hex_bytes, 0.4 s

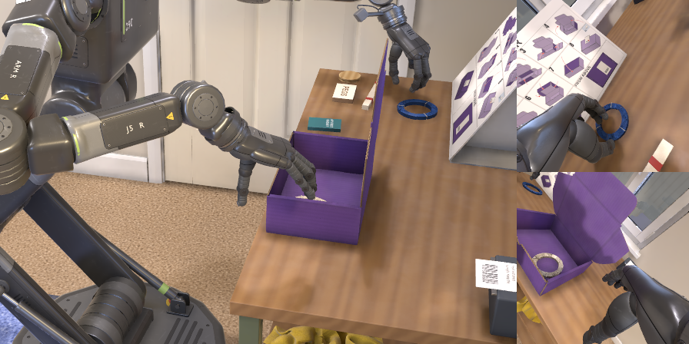R 44 749 1216, 13 99 2, 97 -14 19, 95, tips 15 -8 124, 21 102 126, 4 102 126, -13 102 121, -28 100 105. L 369 839 1872, 0 100 0, -74 0 67, 36, tips 15 -21 124, 24 -73 126, 6 -73 125, -10 -40 66, -21 -39 59. Base. Camera 1662, 1 50 86, 100 -2 0

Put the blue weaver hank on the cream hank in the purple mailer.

8008008008008008000378008008008008008008008008008008008008008008007FF7FB8BF8008008009EF800800800800800800800800800800800800800800800800800800
